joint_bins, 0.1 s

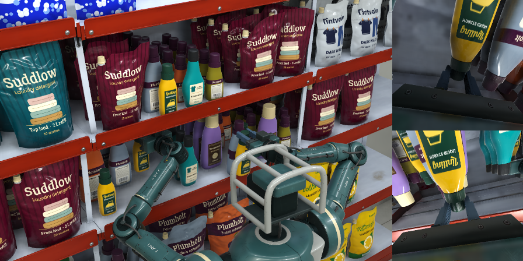R joints 135 60 -82 140 51 -87 80, 408 -196 1248, 100 0 0, 0 100 0, 31. L joints 93 15 -62 86 6 -82 61, 660 82 1230, 99 15 0, -15 99 -1, 31. Torso joints 283. Base. Camera -830 854 2121, 73 -50 -47, -56 -83 0

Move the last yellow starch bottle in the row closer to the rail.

128 128 128 128 128 128 128 0 126 129 127 130 126 128 129 0 128 128 128 128
